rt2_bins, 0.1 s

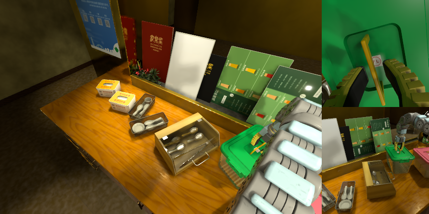R 826 -127 203, 1 5 -100, -43 -90 -5, 29. Head 36 45. Camera 286 48 805, 57 42 -71, 59 -81 0

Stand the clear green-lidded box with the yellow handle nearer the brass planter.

0 127 129 135 128 128 128 63 128 128
